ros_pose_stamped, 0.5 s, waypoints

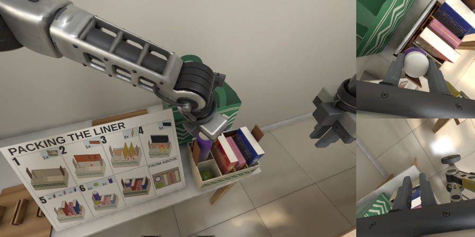R 308 -341 269, -1 -17 -98, -100 5 0, 15. L 358 -80 228, 23 -27 -94, -76 -65 0, 39. Base. Head 0 50. Camera 117 0 574, 64 0 -77, 0 -100 0
right_pose: {position: {x: 0.3080, y: -0.3410, z: 0.2694}, orientation: {x: 0.687, y: -0.722, z: 0.060, w: 0.063}}
right_gripper: {position: 0.0146}
left_pose: {position: {x: 0.3576, y: -0.0801, z: 0.2282}, orientation: {x: 0.893, y: -0.413, z: 0.162, w: 0.077}}
left_gripper: {position: 0.0388}
base: {forward: 0.0000, left: 0.0000, turn_left: 0.000}
head: {pan: 0.000, tilt: 0.872}

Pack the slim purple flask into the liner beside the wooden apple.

right_pose: {position: {x: 0.3081, y: -0.3409, z: 0.2698}, orientation: {x: 0.687, y: -0.722, z: 0.060, w: 0.063}}
left_pose: {position: {x: 0.3579, y: -0.0800, z: 0.1630}, orientation: {x: 0.893, y: -0.412, z: 0.162, w: 0.078}}
left_gripper: {position: 0.0289}
base: {forward: -0.0001, left: 0.0000, turn_left: 0.000}
